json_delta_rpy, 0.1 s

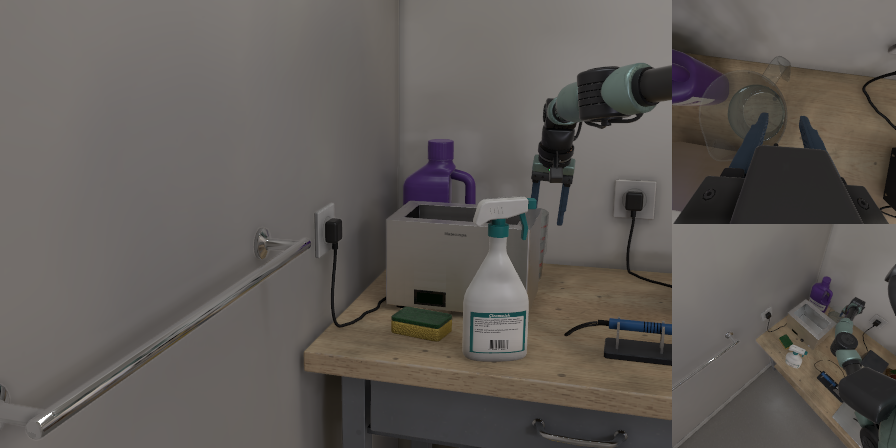R 279 -607 138, 3 -35 -94, -98 16 -9, 44. Camera 509 1127 549, 12 -96 -24, -99 -12 -2

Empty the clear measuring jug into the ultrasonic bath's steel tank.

{"arm": {"position": {"x": -0.4, "y": -3.2, "z": -9.1}}}
